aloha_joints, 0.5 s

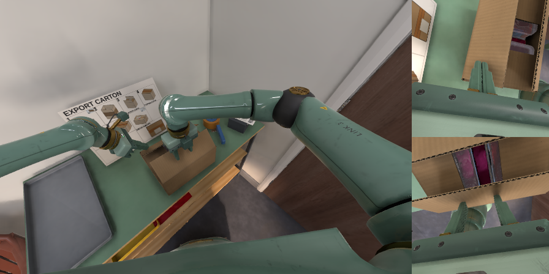R joints 86 6 -94 87 112 -102 81, 429 40 191, 0 1 -100, 55 -83 -1, 50. L joints 71 61 -83 112 90 -53 8, 481 196 185, 33 -47 -82, -83 -56 -1, 0. Torso joints 380. Base. Head -7 50. Camera 128 -9 632, 64 -8 -77, -12 -99 0
[1.232, 1.060, -1.452, 1.953, 1.577, -0.933, 0.146, 0.00, 1.499, 0.097, -1.632, 1.523, 1.963, -1.778, 1.406, 0.45, 0.380, 0.000, 0.000, 0.000, -0.121, 0.872]

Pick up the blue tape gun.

[1.400, 1.173, -1.389, 2.215, 1.715, -1.138, 0.376, 0.63, 1.621, 0.359, -1.552, 1.667, 1.924, -1.771, 1.388, 0.45, 0.380, 0.000, 0.000, 0.000, -0.118, 0.872]
